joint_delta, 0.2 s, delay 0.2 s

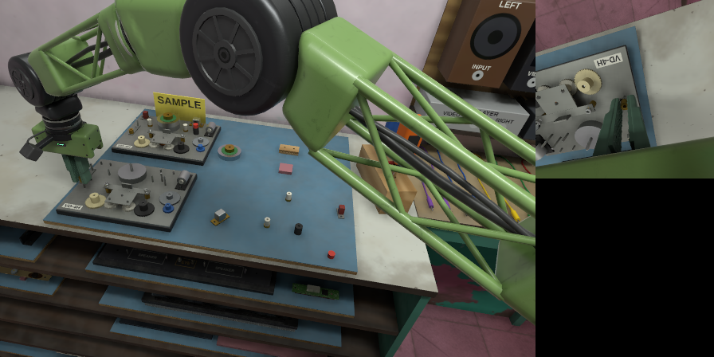R joints -19 65 51 0 64 66, 1079 360 43, 0 0 -100, 73 68 0, 11. Torso joints 620. Base. Camera 386 444 556, 58 -52 -62, -62 -78 8

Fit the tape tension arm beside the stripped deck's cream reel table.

R500502501500497500490 B500500500
